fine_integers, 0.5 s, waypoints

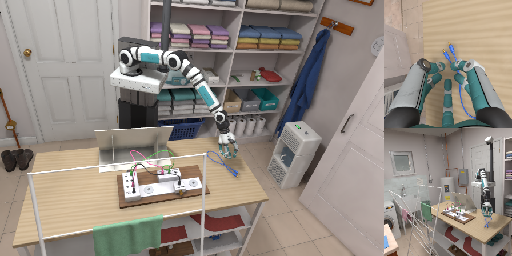R 387 735 103, 28 42 -86, -47 -72 -51, 29, tips 0 -23 147, 22 -8 147, 13 18 146, -13 18 147, -22 -7 147. Base. Camera 1595 550 1096, -82 -5 -57, -14 98 12
38664,73475,10337,-25146,7521,-2011,2923,0,-2297,14671,2186,-753,14686,1302,1844,14641,-1311,1804,14673,-2153,-669,14698,0,0,0

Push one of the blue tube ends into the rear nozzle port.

41256,77867,2611,-23804,7003,-2530,2960,0,-2318,14680,2174,-755,14689,1370,1905,14696,-1302,1881,14731,-2147,-658,14701,6,0,-1
